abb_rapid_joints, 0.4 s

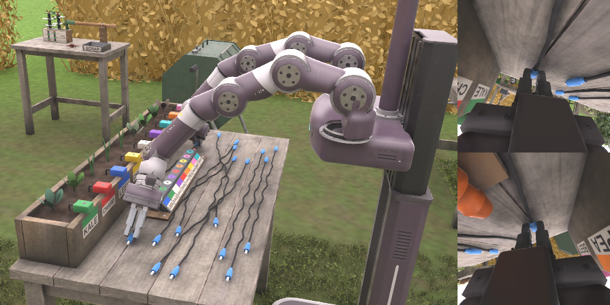R joints 0 79 18 45 -55 50 -37, 579 -327 26, 6 -63 -77, 97 -13 18, 12. L joints 2 76 31 33 -60 52 -37, 575 354 27, 7 68 -73, -97 -10 -20, 12. Torso joints 775. Base. Camera 151 1338 716, 16 -91 -39, -98 -20 5
T_ROB_R: MoveAbsJ [-0.3,79.4,17.9,44.6,-55.5,49.8,-36.5], vmax, fine, tool0;
T_ROB_R: g_MoveTo 12.4;
T_ROB_L: MoveAbsJ [1.5,75.8,31.5,32.8,-59.9,51.7,-37.0], vmax, fine, tool0;
T_ROB_L: g_MoveTo 12.3;
Set_torso [775.4];
Set_base [0.0,0.0,0.0];

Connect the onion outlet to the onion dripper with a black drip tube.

T_ROB_R: MoveAbsJ [1.5,64.8,23.8,55.9,-53.3,43.6,-33.3], vmax, fine, tool0;
T_ROB_R: g_MoveTo 7.0;
T_ROB_L: MoveAbsJ [2.9,56.1,42.0,44.4,-58.8,45.5,-31.8], vmax, fine, tool0;
T_ROB_L: g_MoveTo 6.1;
Set_base [-0.1,-0.2,0.0];
